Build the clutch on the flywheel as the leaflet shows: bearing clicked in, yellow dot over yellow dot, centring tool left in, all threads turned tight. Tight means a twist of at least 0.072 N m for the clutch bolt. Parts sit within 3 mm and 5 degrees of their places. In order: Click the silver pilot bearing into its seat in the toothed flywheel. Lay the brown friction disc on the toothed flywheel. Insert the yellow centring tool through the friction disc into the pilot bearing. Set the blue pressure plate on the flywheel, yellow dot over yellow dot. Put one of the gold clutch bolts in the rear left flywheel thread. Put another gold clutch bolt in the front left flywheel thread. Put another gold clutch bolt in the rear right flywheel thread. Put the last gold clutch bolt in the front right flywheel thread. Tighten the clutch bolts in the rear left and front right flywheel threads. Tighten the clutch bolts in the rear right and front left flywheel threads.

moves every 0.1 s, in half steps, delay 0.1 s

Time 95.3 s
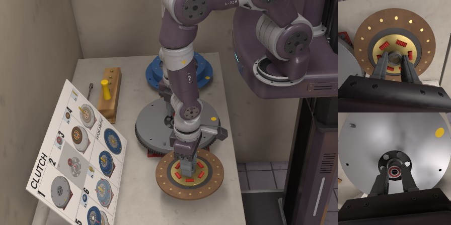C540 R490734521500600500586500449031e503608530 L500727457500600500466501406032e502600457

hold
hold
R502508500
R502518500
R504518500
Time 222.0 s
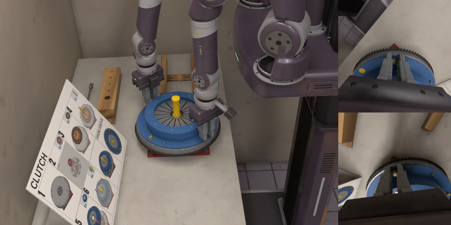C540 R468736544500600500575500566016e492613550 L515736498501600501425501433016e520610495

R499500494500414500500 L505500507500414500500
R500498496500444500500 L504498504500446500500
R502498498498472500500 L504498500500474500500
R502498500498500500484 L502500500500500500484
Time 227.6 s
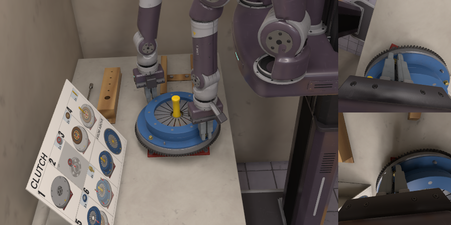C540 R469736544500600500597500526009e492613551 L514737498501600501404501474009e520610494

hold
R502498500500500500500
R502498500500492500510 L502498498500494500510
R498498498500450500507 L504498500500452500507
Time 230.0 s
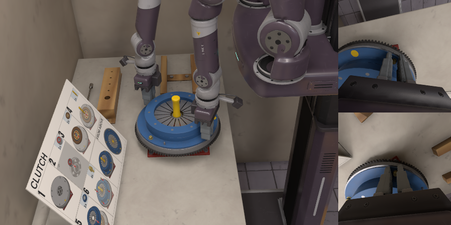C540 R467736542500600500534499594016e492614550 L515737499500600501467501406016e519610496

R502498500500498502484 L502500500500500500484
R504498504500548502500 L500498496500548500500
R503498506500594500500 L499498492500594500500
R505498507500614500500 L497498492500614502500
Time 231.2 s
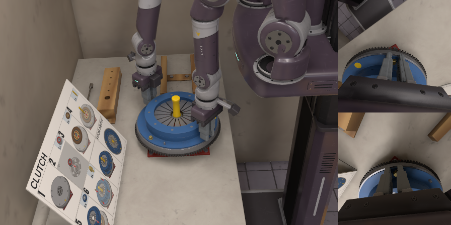C540 R467737543499600500559500581016e492614550 L515737498501600500441501419016e521610495

R500498498500444500500 L506500505500444500500
R500500498500472500500 L504498502500472500500
R502500500500500500484 L502498500500500500484
R504498502500548500500 L500500496500550500500
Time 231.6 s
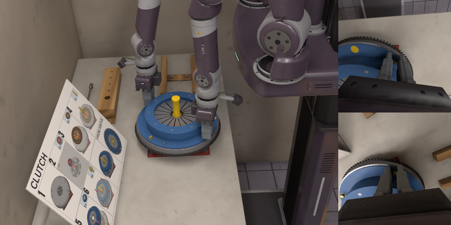C540 R467737542500600500526500596016e492614550 L515737499500600500474500403016e519610497

R505498507500592500500 L499500494500594500500
R507498509500614500500 L497500492500614500500
R509498507500612500500 L497500494500612502500
R508498505500586500500 L496500496500588502500
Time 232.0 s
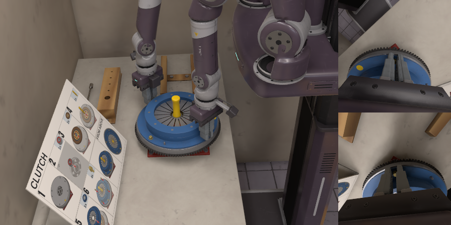C540 R468737544500600500581500558009e492614550 L514737498501600501419501441009e520610495

R506498503500548500507 L498498496498550502510
R500498500500478500500 L504500500498480500507
R496498496500416500500 L506498505500416500500
R495498493500388500500 L507498507500388500500
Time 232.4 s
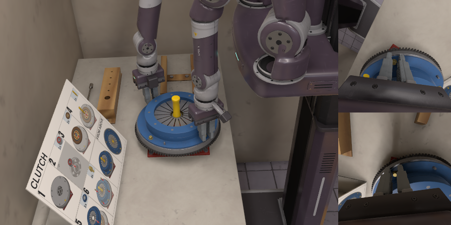C540 R468737544500600500587500549016e492613551 L514737498501600501413501451016e521610494

R495498493500388500500 L505498507500388500500
R498500496500414500500 L506500505500414500500
R500500496500444500500 L504500504500444500500
R502498498500472500500 L504500502500472500500
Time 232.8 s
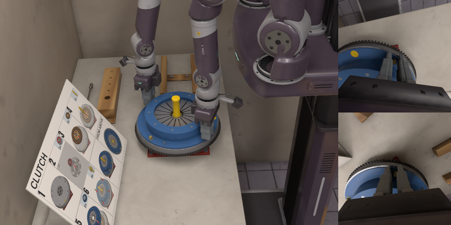C540 R467737543500600500533500594016e492614550 L515737499500600500467500406016e519610496

R502498500500500500484 L502498500500500500484
R504498504500548502500 L500498496500550500500
R505498507500592502500 L499498494500594500500
R507498507500614500500 L497498494500614500500
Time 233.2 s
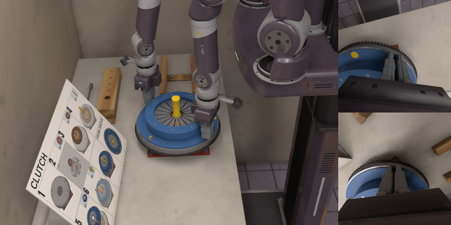C540 R468737543500600500549500587009e492614550 L515737499501600500451501413009e519610496

R508498505500612500500 L495498493500612502500
R508498503500586500500 L496498496500586502500
R506498503502556500500 L498498498500556502500
R504498500502528500500 L500498498500528502500
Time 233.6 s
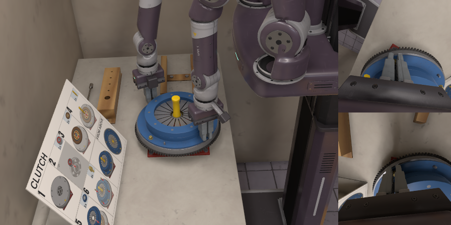C540 R469737544500600500594500533009e492614551 L514737498501600501406501467009e520610494

hold
hold
R498498498500452500510 L506498503500450500510
R496498496500402500507 L510498505500402498507
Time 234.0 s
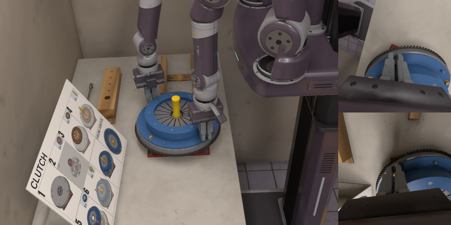C540 R469737544500600500595500530009e492613550 L514737498500600501405501470012e521610494

R495498493500384500500 L507500507500384498500
R496500496500388500500 L505500507500388500500
R498500496500414500500 L506500505500414500500
R500498496498444500500 L504498504500444500500
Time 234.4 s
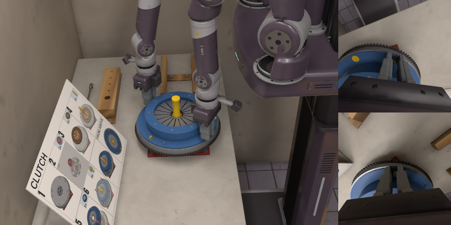C540 R468737543500600501543500590016e492614550 L515737499500600501457501410016e519610496

R500498498500472500500 L502498502500472500500
R502498500500500500484 L502498500500500500484
R504498504500548500500 L500500496500550500500
R503498506500594500500 L499500494500594500500
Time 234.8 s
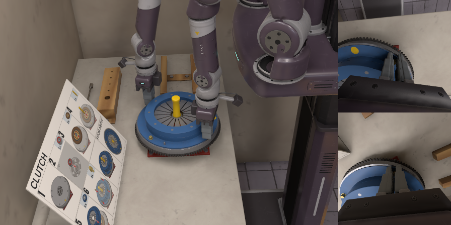C540 R468737543500600500532500595009e491614550 L515737499501600500468501405009e517610498

R505498507500614502500 L497500494500614502500
R508498505500612502500 L497500494500612502500
R506498505500586500500 L496500496500588500500
R504498502500548498510 L498498498500550500510
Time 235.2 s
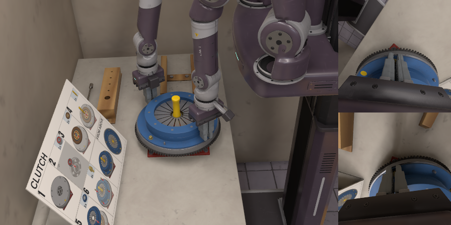C540 R469737544499600500590501543009e492614551 L514737498501600501410501457009e520610494

R500498500502480500507 L504500500498480500507
R498498498502416500500 L508500503498416500500
R498498496500388500500 L507498507500388500500
R497498494500388500500 L505498507500388500500
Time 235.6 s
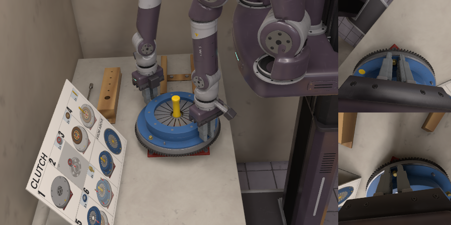C540 R468737543500600500575500566016e492614550 L515737498501600501425501434016e520610495

R497500494500412500500 L503498506500414500500
R498500496500444500500 L504498504500444500500
R500498498500472500500 L504500502500472500500
R502496500500500500484 L502500500500500500484
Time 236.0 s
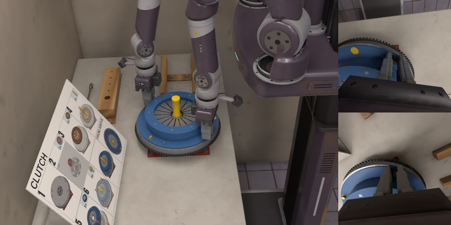C540 R467737542500600501527499596016e491614549 L515737499501600500473501404016e516610498

R504498504500548500500 L500498496500548500500
R503498506500594502500 L499498494500594500500
R505498507500614502500 L497498494500614502500
R508498505500612502500 L497498494500612502500
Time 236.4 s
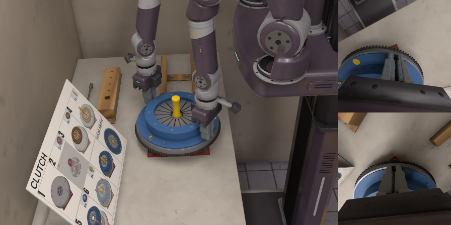C540 R468737543500600500567500575009e491614550 L515737498501600501433501425009e517610497

R508498505500586500500 L496498496500586502500
R506498503500548500510 L498498498500548500510
R500498500500480500507 L504498500500480500507
R496498498500416500500 L508498505498416500500
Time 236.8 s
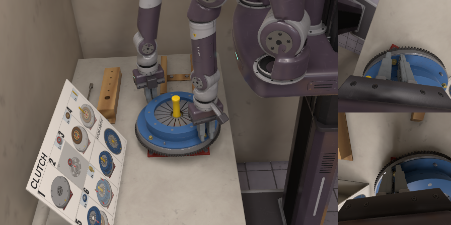C540 R469737544500600500594500534019e492614551 L514737498501600501406501466019e519610494

R496498496500388500500 L507498507498388500500
R497500494500388500500 L505498507500388500500
R499500494500414500500 L506500505500414500500
R500498496500444500500 L504500504500444498500
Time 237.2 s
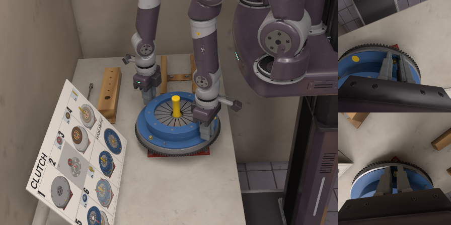C540 R467737543500600500543500590016e491614550 L515737499500600500457500410016e519610496

R500498498500472500500 L502498502502472500500
R502498500500498500484 L502498500502500500484
R504498504500548502500 L500500496500548500500
R504498504500594502500 L499500494500592502500
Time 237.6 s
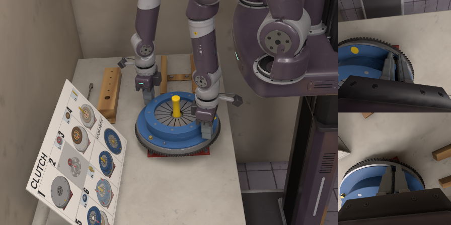C540 R467737543500600500532500595009e491614550 L515737499501600501467501406009e517610497

R507498507500614500500 L497500494500614502500
R508498505502612500500 L497500494500614502500
R508498503502588500500 L496500496500588502500
R506498503500548500510 L498498498498548500510
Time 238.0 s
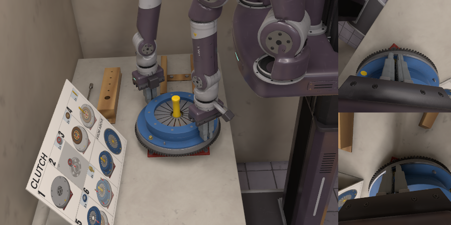C540 R468737544500600501590500543009e492614550 L514737498501600502410501457009e520610494

R500498498500478500507 L504500500498480500507
R496498496500416500500 L506500503500416500500
R497498494500388500500 L507498507500388500500
R496498496500388500500 L507498507500388500500
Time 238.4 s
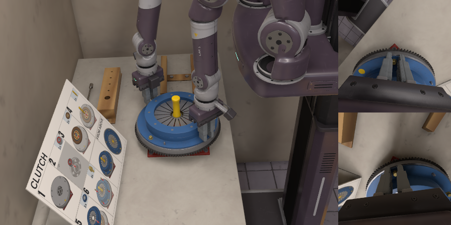C540 R468737543500600500575500566016e492614550 L515737498501600501425501433016e520610495

R498498496500414500500 L505498507500414500500
R500498496500444500500 L504500504500444500500
R500498498500472500500 L502500502500472500500
R500498500500500500484 L502498498500500500484
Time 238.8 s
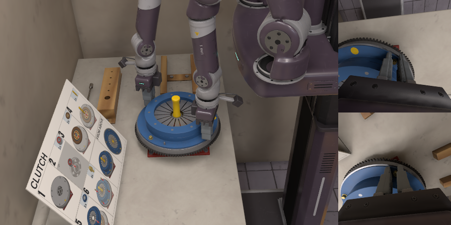C540 R467737542500600501527500596016e491614549 L515737499500600501473501404016e517610498

R504498504500548500500 L500498496500550500500
R505498507500592500500 L499498494500594500500
R505498507500614500500 L497498494500614500500
R508498505500612502500 L497498494500612502500
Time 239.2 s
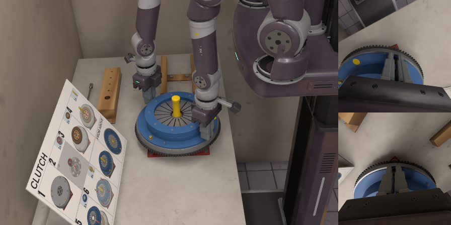C540 R468737543500600500566500575009e491614550 L515737498501600501434501425009e518610496

R508498503500586502500 L496498496500588502500
R506498503500556500500 L498498498500556502500
R504498500500528498500 L500498498500526500500
R502498500502510500500 L502498500500508500500
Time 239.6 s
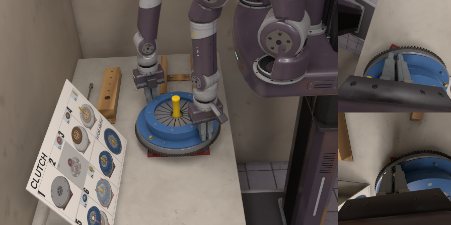C540 R469737544500600500596500527009e492614551 L514737498501600501404501473009e520610494

hold
hold
R498498498500450500510 L506498503500450500510
R496498498500402500507 L510498505500402500507
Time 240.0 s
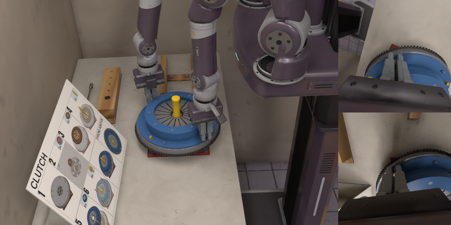C540 R469737544500600500595500530009e492614550 L514737498501600501405501470009e520610494

R494498495498384500500 L509500507500384498500
R497498494498388500500 L508500505500388498500
R497498494500414500500 L506500505500414500500
R500500496500444500500 L504500504500444500500
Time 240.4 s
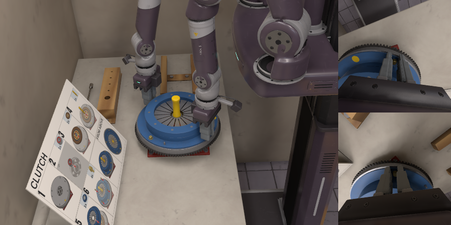C540 R467737543500600500543500590016e491614550 L515737499501600501457501410016e517610497

R502498498500472500500 L504498502500472500500
R502498500500500502484 L502498500500500500484
R504498504500548502500 L500498496500550500500
R504498504500592500500e502500502 L499500494500594500500e482500500
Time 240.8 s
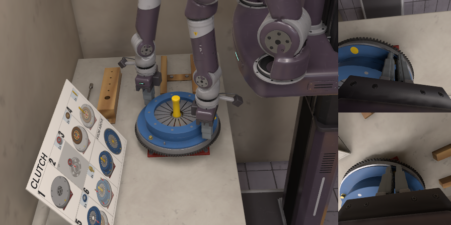C540 R467737543500600500532500595010e491614550 L515737499501600501468501405009e516610498

R505498507500614500500 L497500494500614502500
R508498505500614500500 L496500496500612502500
R508498503500588500500 L496500498500586502500
R506498503500548500510 L498500500500550500510
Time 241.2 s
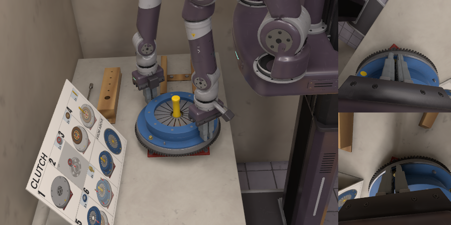C540 R469737544500600500593500538010e492614551 L514737498501600501408501462009e514610497

R500498500500480500506 L504500502500480500507
R496498498500418500500 L508498505500416500500
R497500494500388500500 L508498505500388500500
R497500494500388500500 L505498507500388500500
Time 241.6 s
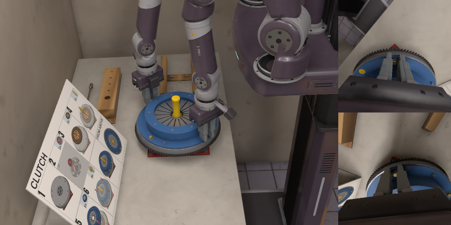C540 R468737544500600500575500566016e492614551 L515737498501600501425501434016e513610498

R499498494500414500500 L505498507500414500500
R500496496500444500500 L504498504500444500500
R500498498500472500500 L504500500500472498500
R502498500500498500484 L502500500500500500484
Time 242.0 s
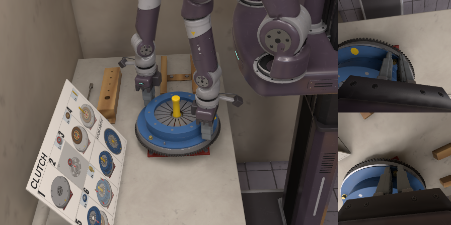C540 R467737542500600500527500596016e492614550 L515737499501600500473501404016e512610500

R504498504500548500500 L500498498502548500500
R505498507500594502500 L499498494502594500500
R505498507500614502500 L497498494500614502500e503500488
R507498507500612500500 L496498496500612502500
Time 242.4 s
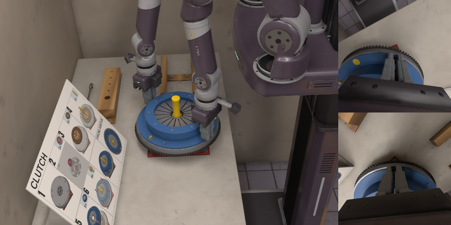C540 R468737543500600500566500575010e492614550 L515737498501600501433502425009e512610499

R506498505500588500500 L496498498500586502500
R504498502502550500510 L498498500500550502510
R500498500500480500506 L504498502500480500507
R496498498500416500500 L508498505500416500500
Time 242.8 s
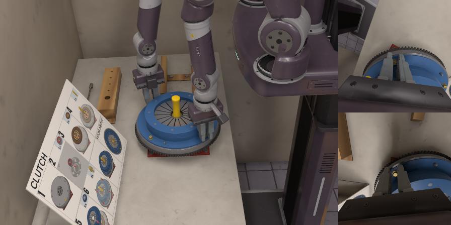C540 R469737544500600500594500534020e492614551 L514737498501600501406501466019e513610497

R494500495500388500500 L507500507500388500500
R497500494500388500500 L505498507500388500500
R499498494500414500500 L508498505500414498500
R500498496500444500500 L504498504500444500500
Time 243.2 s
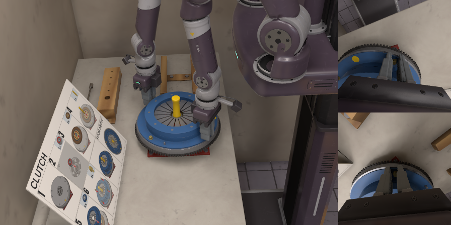C540 R467737543500600500543500590016e491614550 L515737499501600501457501410016e512610500

R502498498500472500500 L504500502500472500500
R502498500500500500484 L502500500500498500484
R504498504500548500500 L500498496500548500500
R504498504500592502500 L499498494500594500500
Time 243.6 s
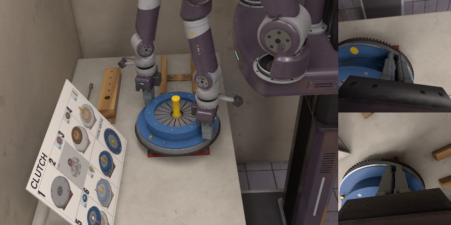C540 R467737543500600501532499595010e491614550 L515737499501600501468501405009e511610500

R505498507500614502500 L497498494500614502500
R508498505500614502500 L494498495500612502500e509500487
R508498505500588500500 L496498498500588502500
R504498502500550500510 L498498500500550502510
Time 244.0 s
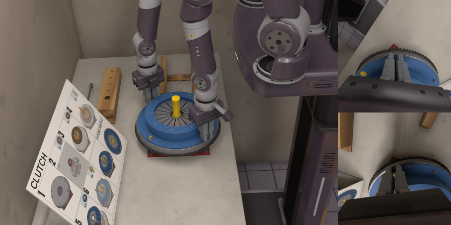C540 R468737544500600500590500544010e492614551 L514737498501600501410501457009e512610498

R500498500500480500506 L504498502500480500507
R496498498500416500500 L508498505500416500500
R497500494500388500500 L507500507500388500500
R497500494500388500500 L507500507500388500500
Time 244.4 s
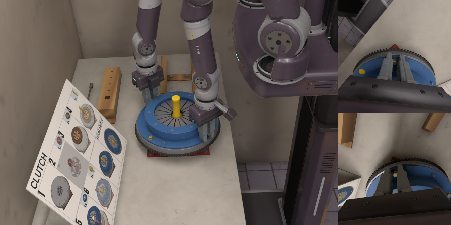C540 R468737544500600500575500566016e492614551 L515737498501600501425501434016e512610498

R499498494500414500500 L506498505500414500500
R500498496500444500500 L504498504500444498500
R502498498500472500500 L502498502500472498500
R502498500500500500484 L502500500500490500484
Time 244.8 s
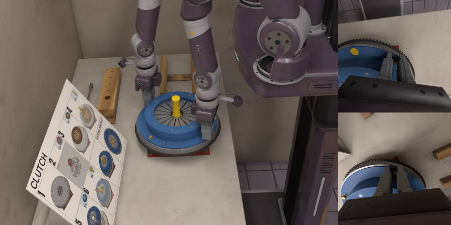C540 R467737542500600500527500596016e492614550 L515737499501600500472501404016e511610500

R504498504500548500500 L502500500500500502500
R503498506500592502500 L502498500502508500500
R505498507500614502500 L502498500502524500500
R507498507500612500500 L500498498500540500500
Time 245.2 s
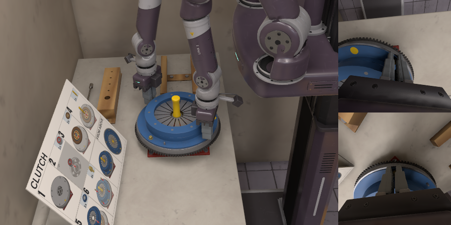C540 R468737543500600500566500575010e492614550 L515737499501600501470501405009e511610500

R506498505500586500500 L500498498500550500500
R506498503502556500500 L500498498500552500500
R504498502502528500500 L500498498500542502500
R502498500500510500500 L500498500500530502500
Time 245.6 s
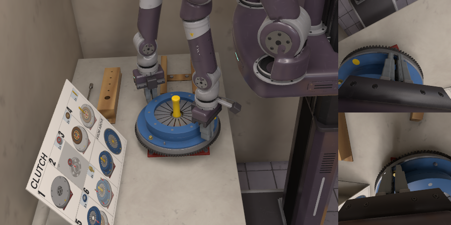C540 R469737544500600501596500528010e492614551 L515737498501600501440501420009e512610499

L502498500500518500500
hold
hold
R502498500500498500510
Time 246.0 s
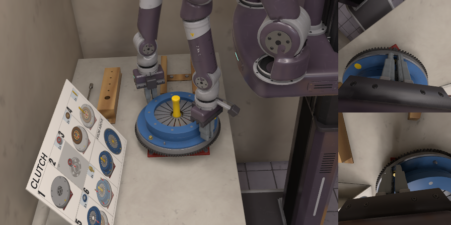C540 R469737544500600501597500526010e492614551 L515737498501600501432501427009e512610499

R502498500500492500506
R502500500500476500500
R500498500500458500500
R498498500500448500500
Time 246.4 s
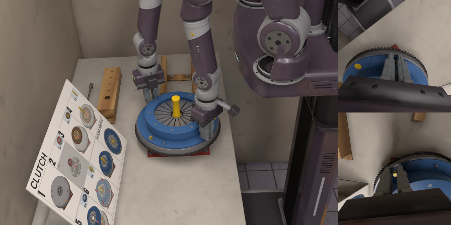C540 R469737544500600501593500538016e492614550 L515737498501600501432501427009e512610499

R498498498500448500500
R498498498498458500500
R500498500498470500500
R500498500500484500500
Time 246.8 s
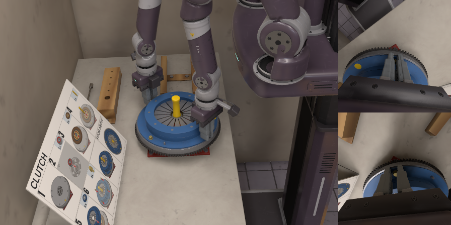C540 R468737543500600500574500567016e492614550 L515737498501600501432501427009e512610499

R502500500500494500484
R502500500500500500500
R504498502500508500500
R502498502500526500500
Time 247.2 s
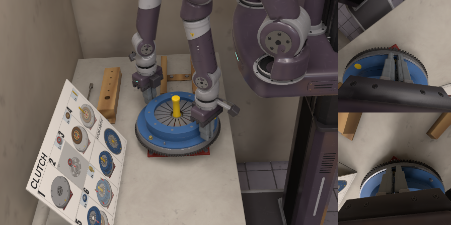C540 R468737543500600500571500570009e492614551 L515737498501600501432501427009e512610499

R504498502500542500500
R504498502500550502500
R506498503502552502500
R504498502502544500500
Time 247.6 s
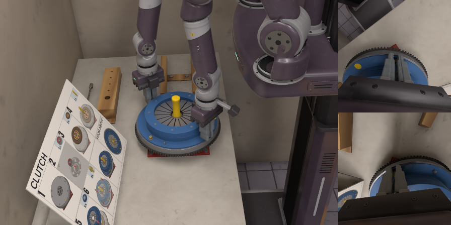C540 R468737544500600500590500545009e492614551 L515737498501600501432501427009e512610499

R504498500500524500510
R500498500498468500507
R496498498500412500500
R494498495500388500500
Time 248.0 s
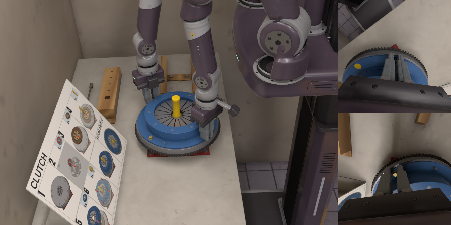C540 R468737544500600500587500549016e492614551 L515737498501600501432501427009e512610499

R497498494500390500500
R499498494500414500500
R502500496500442500500
R502500500500472500500
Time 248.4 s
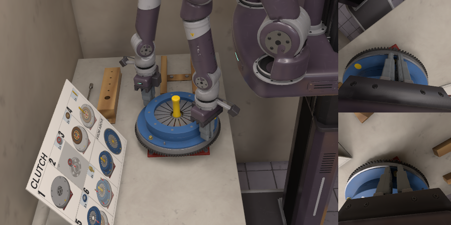C540 R467737542500600500533500594016e492614550 L515737498501600501432501427009e512610499

R502498502500492500484
R502498502500502500500
R502498500500508500500
R502498500500522500500
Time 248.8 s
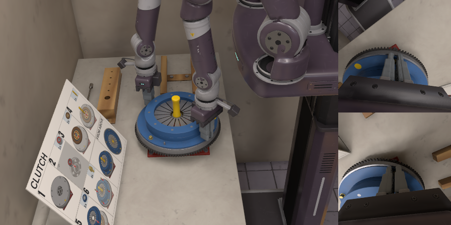C540 R467737543500600501527499596009e492615550 L515737498501600500432501427009e512610499

R502498502500540502500
R504498502500550502500
R504498502500550500500
R504498502500542500500
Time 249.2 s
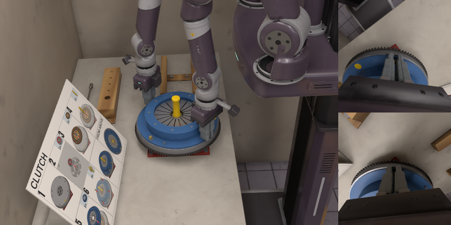C540 R468737543500600501554500584009e492614550 L515737498501600500432501427009e512610499

R504498500500530500500
R502498500500516500500
hold
hold
